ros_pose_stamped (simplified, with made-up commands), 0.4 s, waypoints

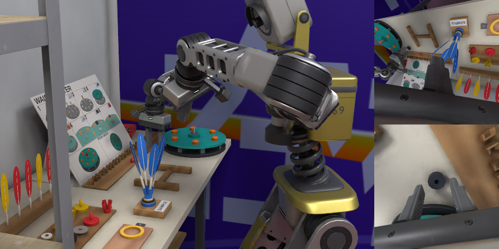R 355 -423 41, 0 0 -100, 74 -67 0, 42. L 310 99 291, 6 -57 -82, 77 55 -33, 0. Base. Camera 416 1164 582, -10 -95 -28, -99 11 1
right_pose: {position: {x: 0.3550, y: -0.4235, z: 0.0409}, orientation: {x: -0.913, y: -0.407, z: 0.001, w: 0.001}}
right_gripper: {position: 0.0424}
left_pose: {position: {x: 0.3100, y: 0.0994, z: 0.2914}, orientation: {x: 0.397, y: 0.867, z: -0.259, w: 0.153}}
left_gripper: {position: 0.0000}
base: {forward: 0.0000, left: 0.0000, turn_left: 0.000}

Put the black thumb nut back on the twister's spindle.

right_pose: {position: {x: 0.3551, y: -0.4235, z: 0.0147}, orientation: {x: -0.918, y: -0.396, z: 0.001, w: 0.001}}
left_pose: {position: {x: 0.3101, y: 0.0993, z: 0.2913}, orientation: {x: 0.397, y: 0.867, z: -0.259, w: 0.152}}
